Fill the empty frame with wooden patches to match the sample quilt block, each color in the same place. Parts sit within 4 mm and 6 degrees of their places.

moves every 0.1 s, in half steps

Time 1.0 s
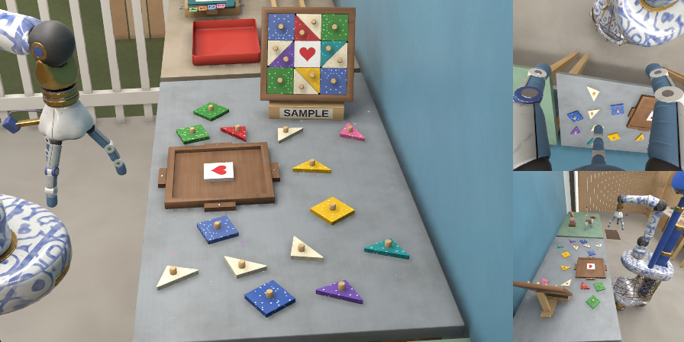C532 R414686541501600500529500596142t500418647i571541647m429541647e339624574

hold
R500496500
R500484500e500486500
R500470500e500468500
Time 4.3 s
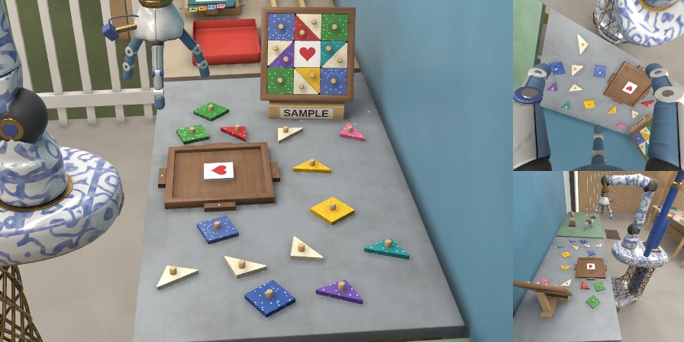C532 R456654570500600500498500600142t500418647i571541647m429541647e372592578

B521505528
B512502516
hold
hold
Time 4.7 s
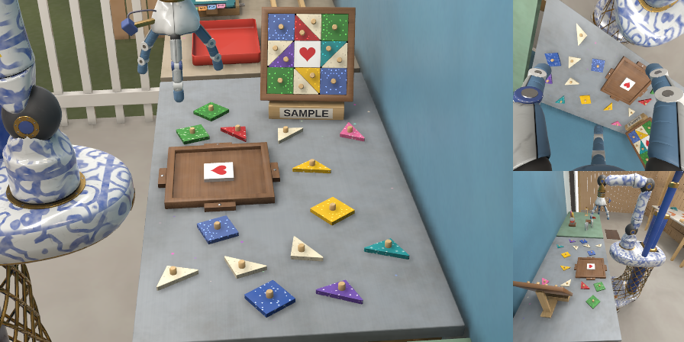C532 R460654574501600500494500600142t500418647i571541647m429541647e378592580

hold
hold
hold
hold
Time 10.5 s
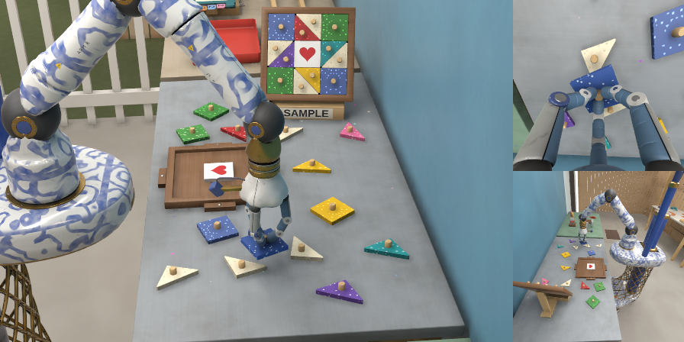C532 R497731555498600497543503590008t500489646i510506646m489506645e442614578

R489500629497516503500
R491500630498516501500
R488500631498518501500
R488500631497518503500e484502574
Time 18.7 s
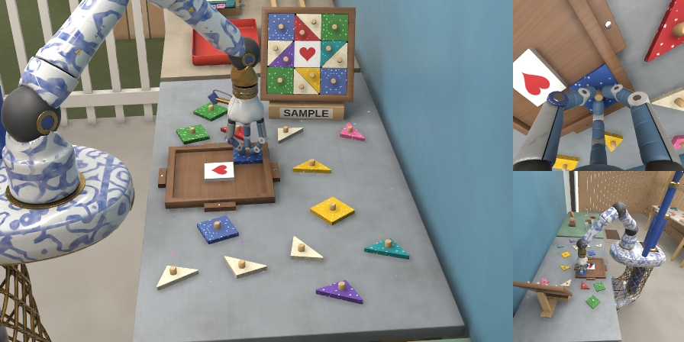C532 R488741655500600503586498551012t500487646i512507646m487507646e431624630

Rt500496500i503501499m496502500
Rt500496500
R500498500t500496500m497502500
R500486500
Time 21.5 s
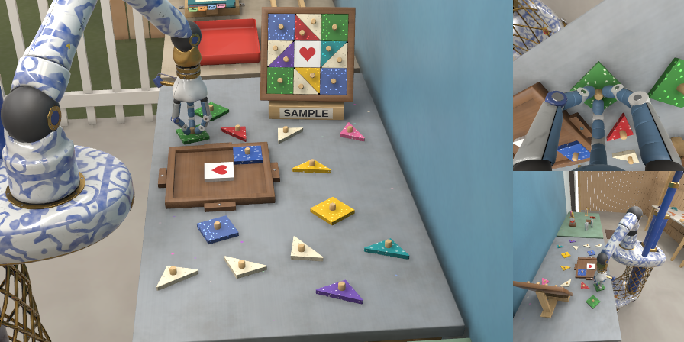C532 R452743687500600500580500560013t500485646i513507646m488507646e409625644

Rt500505500i496498500m502499500
Rt500503498i496497497m505498497
Rt500511494i486492491m515492491
Rt500518489i477486483m524486483
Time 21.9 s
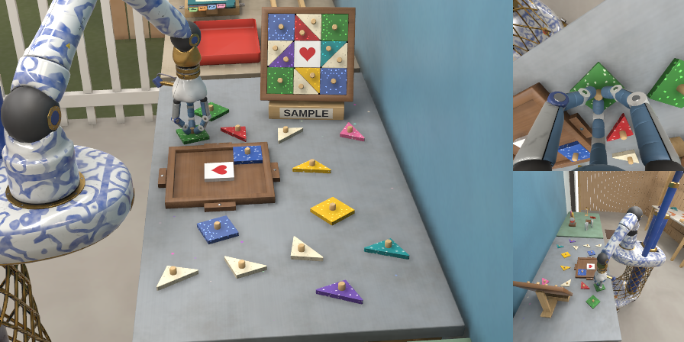C532 R452744687500600500580500560008t500488646i511506646m490506646e409625644

Rt500520488i475486482m526485481
Ri476486482
Rm524486482
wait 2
R500486500
R499472496
R500458484499504498500
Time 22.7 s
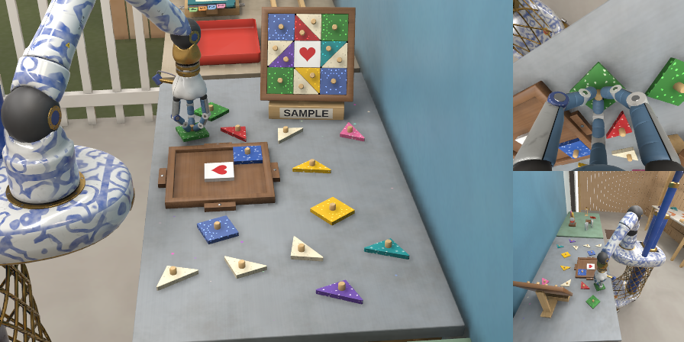C532 R452741686500600500580500560008t500488646i510506646m490506646e408623643

R501454463497510497500
R500458432495520495500
R500468401494528492500
R497486386492532490500
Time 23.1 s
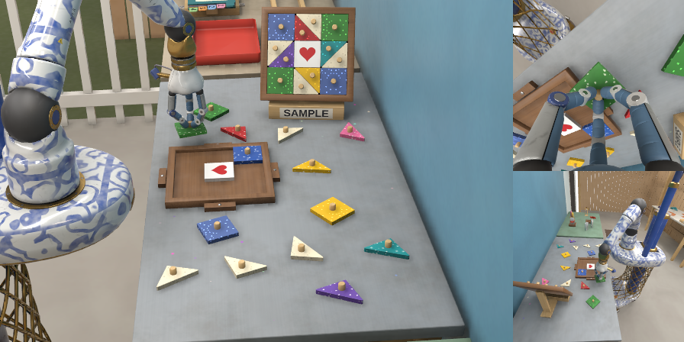C532 R452732672504600497587498549008t500488646i510506646m490506646e404614635

R499504388492530490500
R500518418494524492500
R500524449495514495500
R500518475497506497500
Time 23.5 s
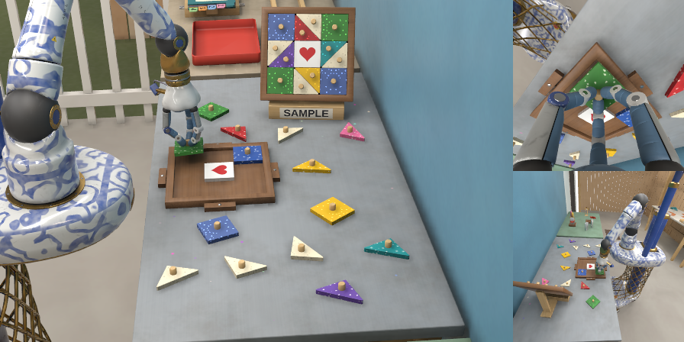C532 R452735654509599493594494533008t500488646i510506646m490506646e402610631

R500510492
hold
hold
hold
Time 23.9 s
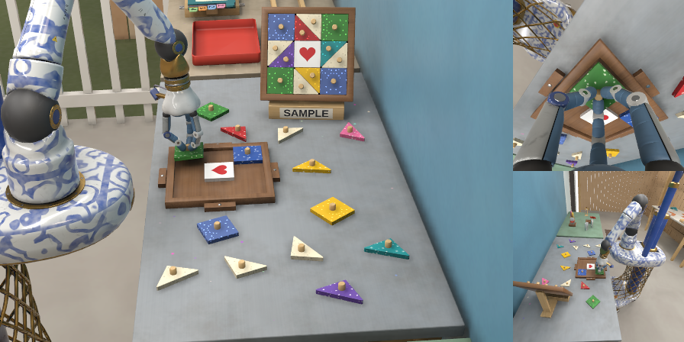C532 R452736653509599492594494532008t500488646i510506646m490506646e402611632

R500502500502502500500
R501504502
R501508502i476487483
R500510500
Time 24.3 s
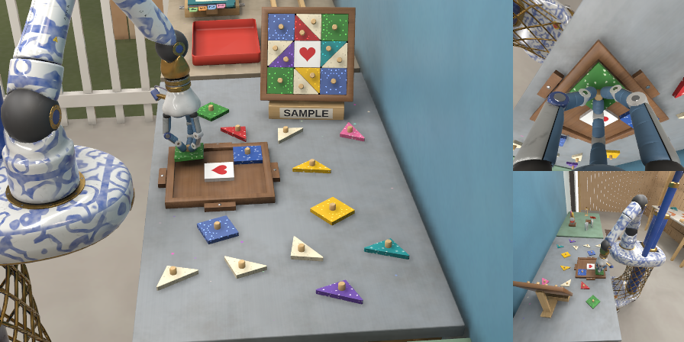C532 R452737653509599492595494531008t500488646i510506646m490506646e403611633

R498508501
R495504503502500500500
R498506501505500505500
R500510498510500511500t500514492i481490488m519488487
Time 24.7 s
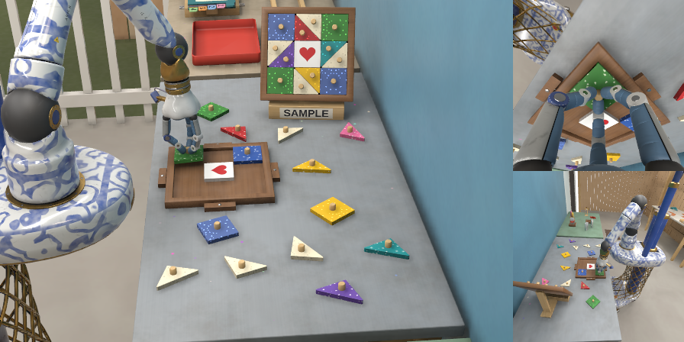C532 R452739654508600494595495531008t500488645i510506646m490506646e404612633

R502514499512500511500t500505498i493496497m507496497
R504512499512500511500t500499500i501500500m500501500
R502506499t500499500i501501500m499501500
Rt500498500i502501500
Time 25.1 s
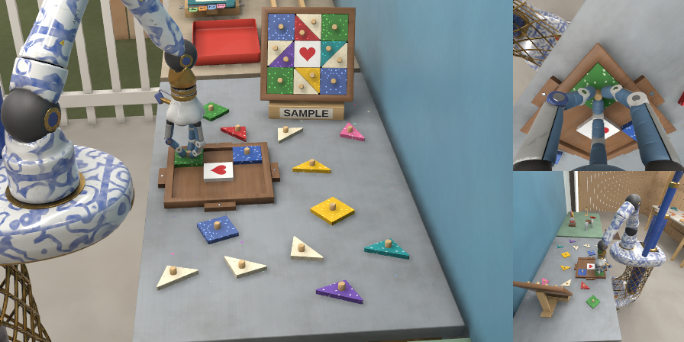C532 R453741653500600501595499531011t500486646i512507646m488506646e411612629

Rt500498500i502501500m498501500
Rt500497500i503502500m497502500
Rt500497500
R500498500t500497500m497502500
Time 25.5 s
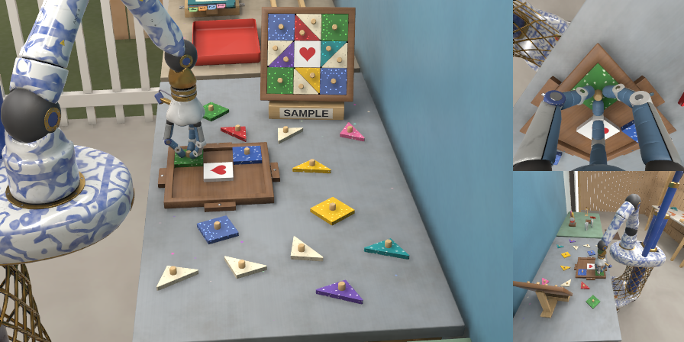C532 R452741653500600501595499531016t500484646i514508646m486508646e412612629

R500486500t500497500i502501500
R500474502t500499500
R501466511e479490495
R506466526t500500501i501500501m499501501
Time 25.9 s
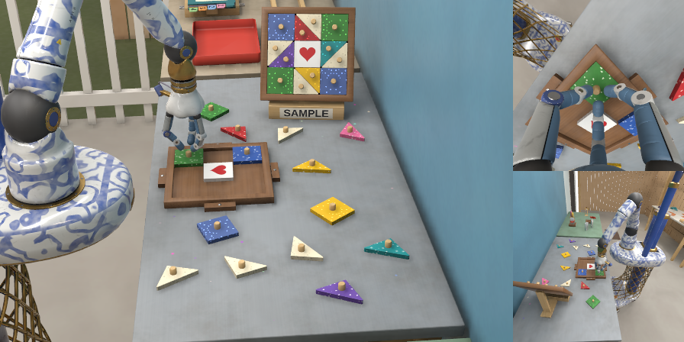C532 R453736655500600501595499531020t500482646i515509646m484509646e409610628

R509480554t500499501
R513494580500498500500
R516500601
R518500612500498500500
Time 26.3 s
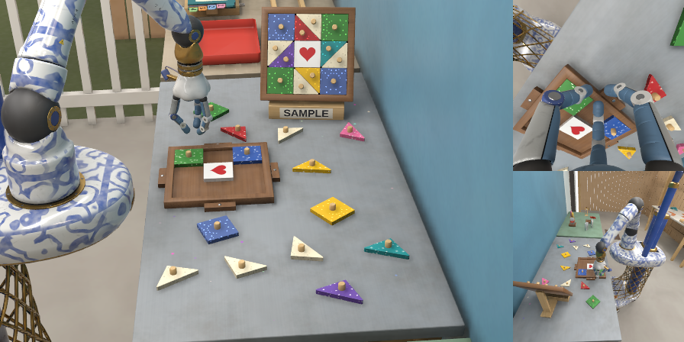C532 R456734674500600501595500532022t500481647i516509647m483509647e408615634

R519500614500498500500
R521500616500498500500
R520500618
R521500616502498499500e514578551
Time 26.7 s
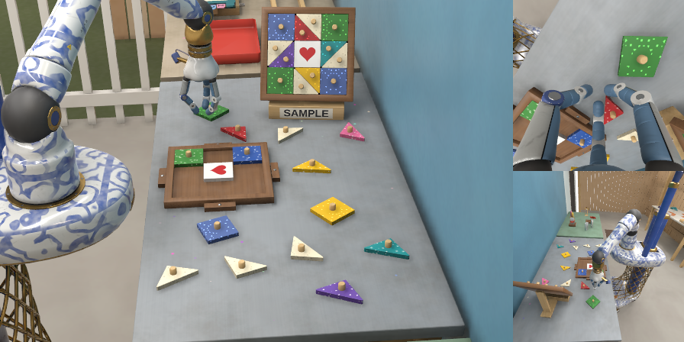C532 R460734699500600499594501533022t500481647i516509647m483509647e410629646

R519500606e518580546
R517502591502498500500
R513508563502498500500
R507514537
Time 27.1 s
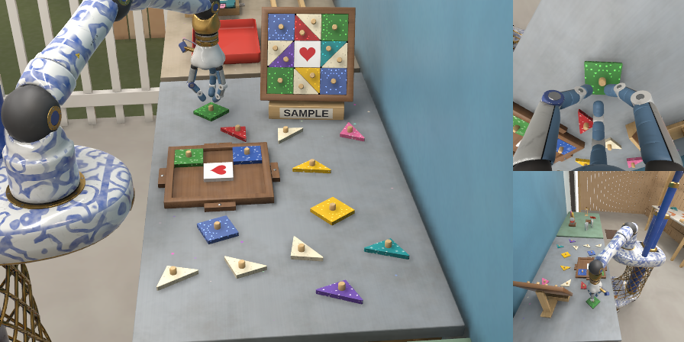C532 R462735716499600499594501535022t500481647i516509647m483509647e415646654

R504512517
R502508507
hold
hold
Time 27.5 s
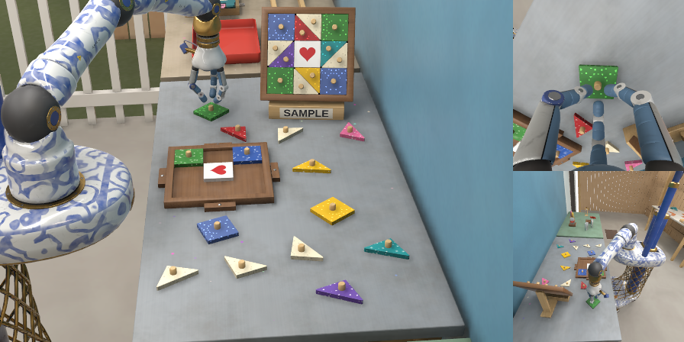C532 R463737717500600500594500535022t500481647i516509647m483509647e416649655

hold
R498518500
R498534500t500503500i497498500m503499500
R500536500t500505500i495497500m505497500
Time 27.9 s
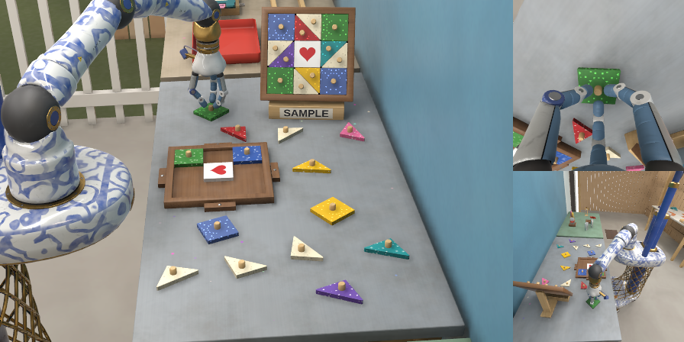C532 R462741717499600500594500535019t500483647i515508647m484509647e416651656

R500524500t500505500
R500512500t500505500i495497500m505497500
Rt500505500i495497500m505497500
Rt500504498i495497497m505497497
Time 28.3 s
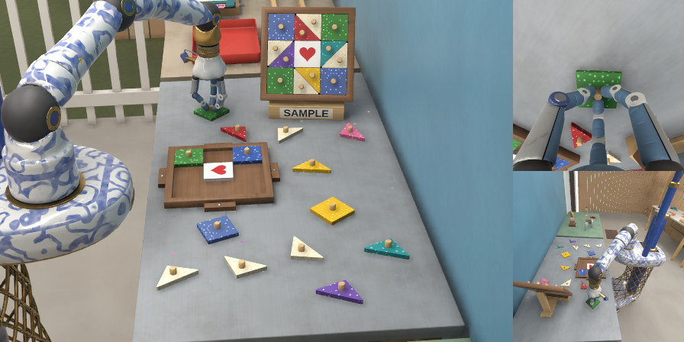C532 R463743718500600500594500535011t500486648i511506648m488507648e416652656

R498504500t500511494i486492491m515492491
Rt500519488i477487482m523487482
Rt500521487i475486480m526485480
Rt500520488i475486481m525485481
Ri476486482
Rm524485482
hold
R500498500
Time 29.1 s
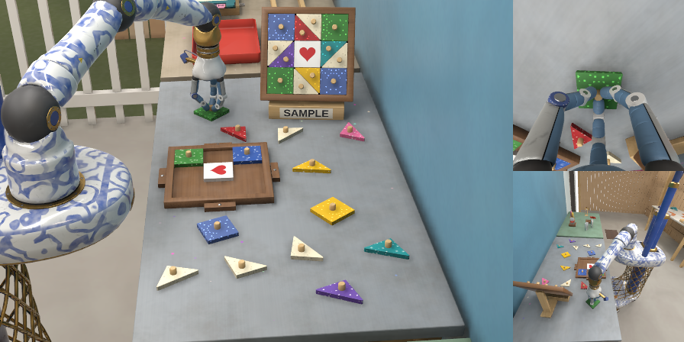C532 R462744718500600500594500535007t500488646i510506646m490506646e416652656

R500488500
R500472498
R503460486500502500500
R509454473500506500500
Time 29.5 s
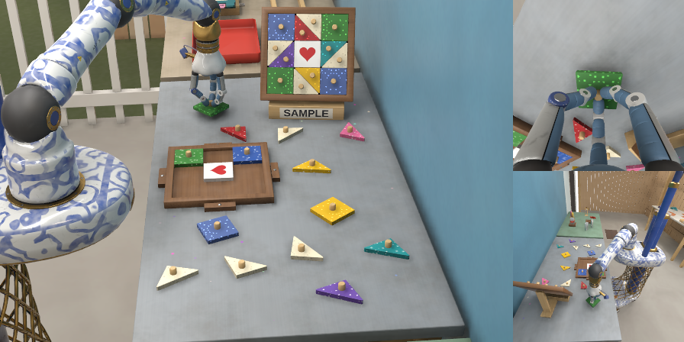C532 R463739717500600500594500534007t500488646i510506646m489506646e416649655

R515456448500512500500
R521464423501518502500
R526478403501522504500
R529494392501524504500e503442462
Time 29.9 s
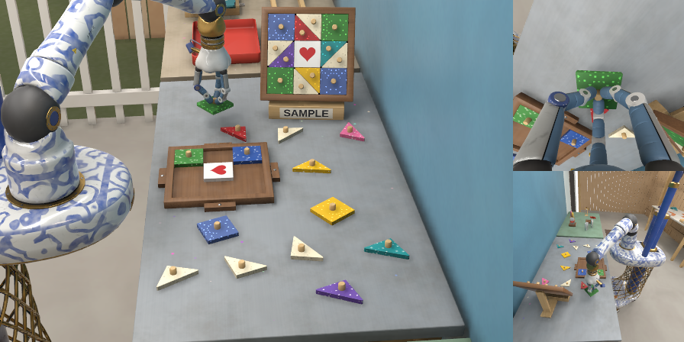C532 R467731701498600502597501522007t500488646i510506646m489506646e416634648

R532500388501526504500
R530498388501526504500
R532498386501526504500
R530500388499526504500
